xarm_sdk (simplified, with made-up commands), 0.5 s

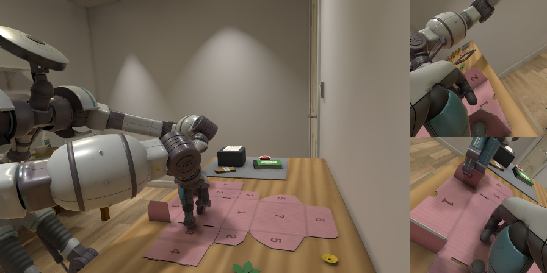R 772 -88 2, 1 0 -100, 4 100 0, 21, tips 24 29 133, 25 87 135, 9 54 92. L 675 56 46, -1 -31 -95, 3 95 -31, 21, tips 24 -29 134, 25 -87 136, 9 -54 93. Base. Camera 1033 -727 351, -32 93 -16, 95 32 -6
right.set_servo_cartesian([771.9, -87.8, 2.4, 179.8, 0.3, 177.8])
right.set_gripper_position(151)
right.move_thumb(23.6, 29.2, 132.9)
right.move_index(25.1, 87.3, 134.8)
right.move_middle(8.8, 54.1, 92.4)
left.set_servo_cartesian([674.5, 55.7, 46.2, -162.2, 0.0, 178.3])
left.set_gripper_position(150)
left.move_thumb(24.2, -29.4, 133.6)
left.move_index(25.2, -87.4, 135.5)
left.move_middle(8.8, -54.3, 92.8)
base.move(0.0, 0.0, 0.0)

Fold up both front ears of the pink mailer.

right.set_servo_cartesian([771.9, -87.9, -0.3, 179.8, 0.4, 177.7])
right.set_gripper_position(152)
right.move_thumb(23.6, 29.1, 132.8)
right.move_index(25.6, 87.5, 135.0)
right.move_middle(8.8, 54.1, 92.5)
left.set_servo_cartesian([673.6, 55.6, 48.0, -162.1, 0.0, 178.3])
left.move_thumb(24.6, -29.1, 133.9)
left.move_index(25.0, -88.0, 135.1)
left.move_middle(8.8, -54.3, 92.6)
base.move(-0.1, -0.1, 0.0)
